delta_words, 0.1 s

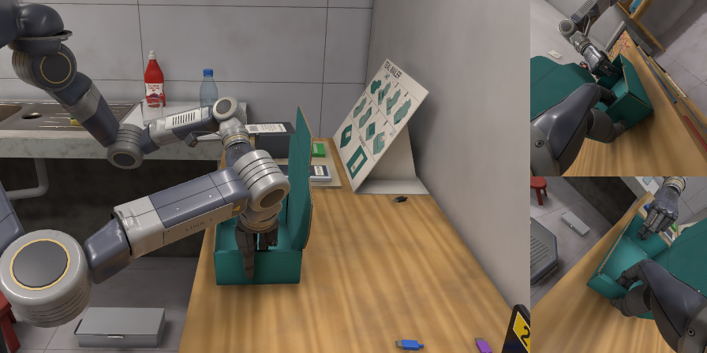R -22 502 737, 2 100 -7, -7 7 99, 4, tips 14 35 124, 22 54 124, 5 54 123, -10 43 53, -22 42 52. L -36 495 960, 25 93 -28, -5 31 95, 15, tips 15 -36 122, 24 -66 125, 6 -66 125, -10 -42 58, -22 -41 52. Base. Camera 1335, 1 40 92, 100 -1 0

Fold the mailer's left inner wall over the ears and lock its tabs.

R down 8 near 1 tipleft 1 close 3t501532485i498488494m500491495r500500502l501500500 L up 1 away 1 tipnear 5 close 15t504479492i498517494m499515494r500500500l500500501 B500500500
